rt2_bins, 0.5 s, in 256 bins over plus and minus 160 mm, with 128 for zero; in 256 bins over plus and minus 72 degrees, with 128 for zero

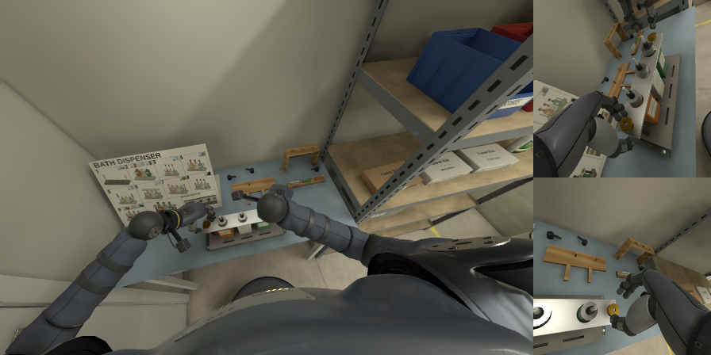R 397 -113 178, 0 0 -100, 86 -51 0, 38, tips 15 21 124, 24 73 125, 6 73 125, -10 40 66, -21 39 59. L 400 148 137, 0 -1 -100, -66 75 0, 38, tips 15 -20 125, 24 -74 125, 6 -73 125, -10 -40 65, -22 -39 59. Base. Camera 120 -17 763, 56 -13 -82, -23 -97 0

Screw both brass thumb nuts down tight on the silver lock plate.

0 126 124 126 128 128 127 155 128 128 128 128 128 128 128 128 128 128 128 128 128 128 128 125 127 129 128 128 128 154 128 128 128 127 129 128 128 128 128 128 128 128 129 128 129 128 128 128
